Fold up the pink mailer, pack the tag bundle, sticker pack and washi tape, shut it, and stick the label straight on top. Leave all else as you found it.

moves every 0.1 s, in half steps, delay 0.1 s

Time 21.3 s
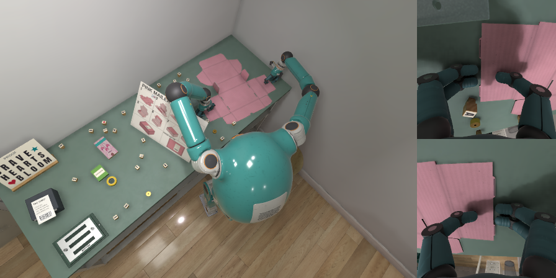C565 R649833516485599491584517552028t500477629i512522630m488521630e679765451 L538832448514599509584483552027t500523630i512479629m488479629e493722405

R489508491i500501501 L515506508i500498502m500499502
R491506493 L509506505
R493506495 Lm500500502
R493504495i500498501 L506504503i500500502
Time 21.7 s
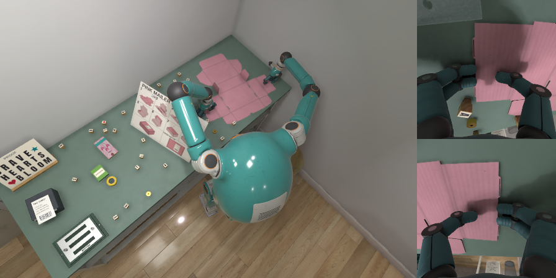C565 R647833515486599491584517552030t500477629i512524630m488524630e680765450 L540832449513599508584484552029t500523630i512477630m488477630e495722406

R495502497 L506500503
R495498497m500497501 L505496503i500501502m500501502
R493492495i500497500 L505492503m500502501
R493486495i500496500m500496500 L506486503i500503501
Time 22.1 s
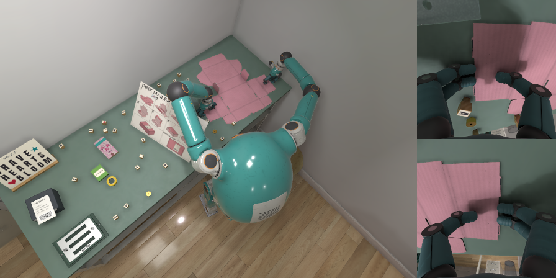C565 R647832515486599491584517552031t500477629i512525632m488525632e680765450 L540832449514599508584484552031t500523630i512475632m488475632e494722406

R491478495i500495499m500495498 L509478505m500504500
R485464492m500494498 L513462508i500505499m500505499
R478452487i500494498e506472499 L522450513i500506498m500506498
R467452482i500493497m500492497 L531448520i500508496m500508496
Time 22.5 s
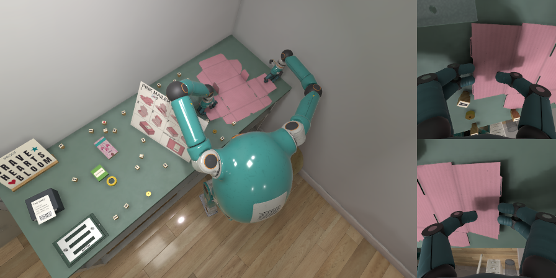C565 R646826514486599491584517551032t500477629i512526632m488526633e681763450 L541826450513599508584484552033t500523630i512473634m488473634e494720405

R460460477i500492497m500492496 L540454525i500509496m500510496
R456472476i500492497m500491496 L544466528i500510495m500511495
R461488479i500493498 L540482527i500510496
R485502492 L518500512i500508498m500509498
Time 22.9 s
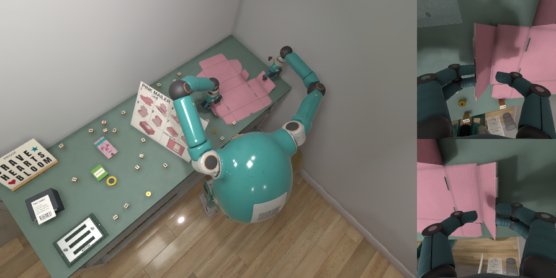C565 R639816510486599492584517552026t500477629i512520629m488520629e682757449 L548816454513599509584484552028t500523630i512478629m488478629e497716404

R509510507m500498501 L492510497
R527508518i500500502m500500502 L471508484i500501502m500501502
R534504515i500502503m500501502 L470504476i500499503m500499503
R528500470i500503502m500503502 L517500461i500496503m500496503
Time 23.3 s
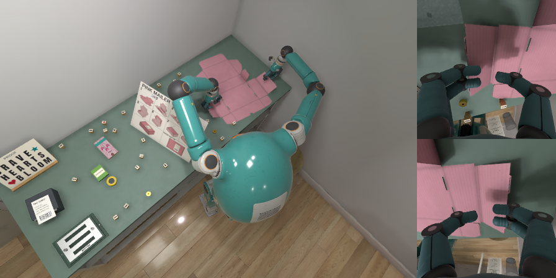C565 R642817512485598490584518552024t500477630i512518629m488518629e682758449 L545817452514599509584483552022t500523630i512483628m488484628e495716404

R516500415i500504501m500504501 L570500448i500495502m500495502e549468505
R511506391 L593506443e579468515
R507516392 L591514445m500497500e583476517
R502518415 L571518458e568484513
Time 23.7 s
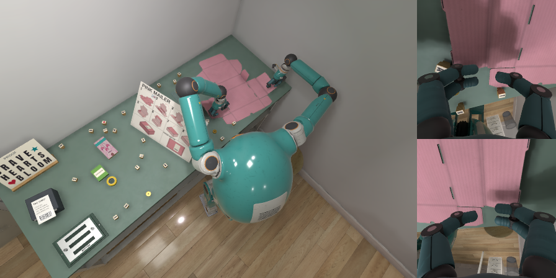C565 R646818495485599491584517552027t500477629i512521631m488521630e694753440 L560818441514599509584483552027t500523630i512479631m488479631e504710404

R502514439498500500500 L550516471i500499500e552492509
R502508467 L526508486e527498504
Le506500501
hold
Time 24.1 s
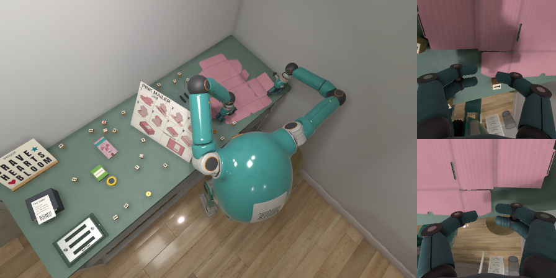C565 R647821483485599491584517552028t500477629i512522631m488522630e701747432 L569821436514599509584483552028t500523630i512478631m488478630e516708406

L498500500
R500504500 L500504500
R498520500 L500520500
R496538501 L500540500500500498500
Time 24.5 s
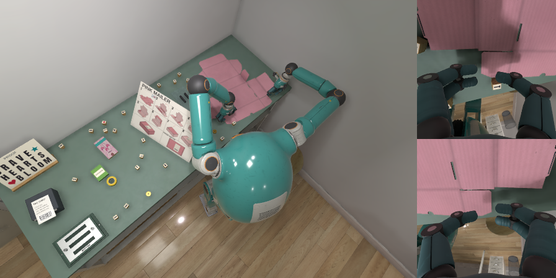C565 R646822484485598491584517552028t500477629i512522631m488522630e701747432 L569821436514599509584483552028t500523630i512478631m488478630e516708406

R496544501 L502544500
R496540501 L502538502
R495534497 L505534503
R495528497 L506528503
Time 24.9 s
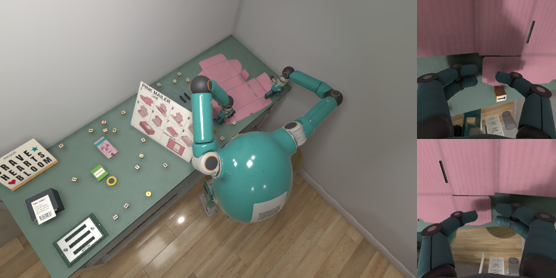C565 R645831483485598490584518552028t500477629i512522631m488522630e700751433 L569830436515598509584483552028t500523630i512478631m488478630e519713409

R491516495 L509516505
R489506493 L511506507
R487504492i500501501m500501501 L513504508
R487504492 L513504508
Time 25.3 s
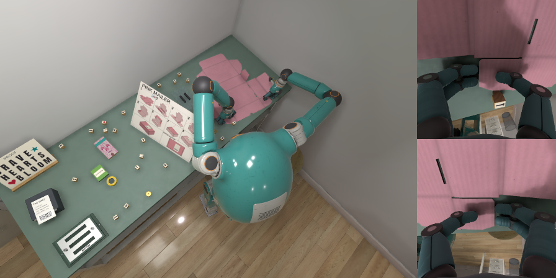C565 R644833482485599491584517552027t500477629i512521630m488521630e700753434 L571832437515599509584483552028t500523630i512479629m488478630e522715411

R491502495 L509504505i500499502m500499502
Ri500500501 L507502505
R494502497i500499501
R494498497 L505500503
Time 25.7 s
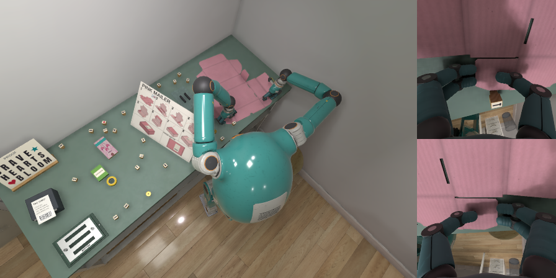C565 R643833482486599491584517552030t500477629i512524630m488524631e700753434 L572832438514599508584483552030t500523630i512476630m488476631e522716411

R495494497m500498500 L505494503m500502501
R495490497i500497500m500497500 L505490503i500502501
R494484497m500496499 L505484503i500503500m500504500
R492476497i500496499 L507476505i500504499m500505499
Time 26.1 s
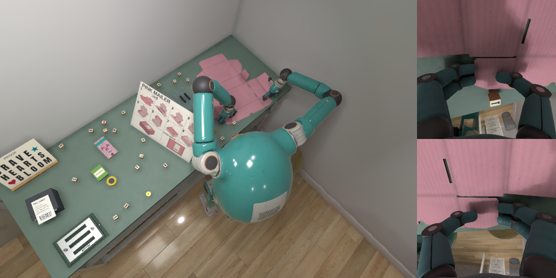C565 R642831482486599491584517552031t500477629i512525632m488525632e700753434 L572831438515599508584483552031t500523630i512475632m488475632e521716411

R487464492i500495498m500495498 L513464508i500505499m500505498
R480454487m500494498e498476500 L522452513i500506498m500506498
R469454482i500494498 L531450520m500507497
R462460477i500493498m500493498 L538454525502502498500i500508497
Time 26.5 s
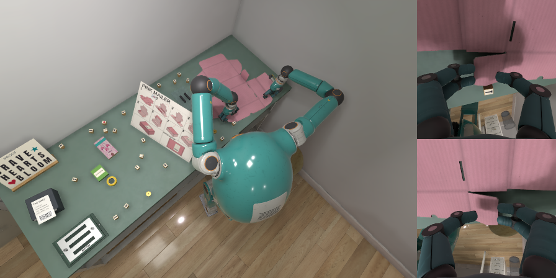C565 R640822480486599491584517551031t500477629i512525631m488525631e700749433 L574823439514599508584484552032t500523630i512474632m488474633e519713409

R458472476497500505500 L544466528503502494500i500508497m500508497
R454482474493500509500 L547480532507500489500i500507498m500507498
R451494470488500516500i500497500m500497500 L549494532508500485500e517506506
R452506472487500520500 L547506530512500482500i500501502m500501501e517510508
